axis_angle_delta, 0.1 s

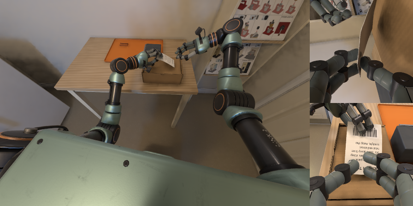R 651 -5 161, -7 85 -53, 98 15 10, 5, tips 0 -12 145, 12 10 146, -12 10 146. L 643 103 143, 74 -65 -18, -3 23 -97, 0, tips 0 5 145, 12 -8 147, -12 -8 146. Base. Head 12 58. Camera 121 14 498, 52 11 -85, 21 -98 0

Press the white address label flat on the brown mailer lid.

right position: -0.2 1.2 -1.2; gripper: 0.5; thumb: 0.0 0.0 0.0; index: 0.0 0.1 0.0; middle: 0.0 0.0 0.0
left position: -0.1 0.4 -1.1; rotation: 0.99 0.12 0.10 5.0; thumb: 0.0 -0.8 -0.4; index: 0.0 0.6 -0.2; middle: 0.0 0.7 -0.3
base: 0.0 0.0 0.0
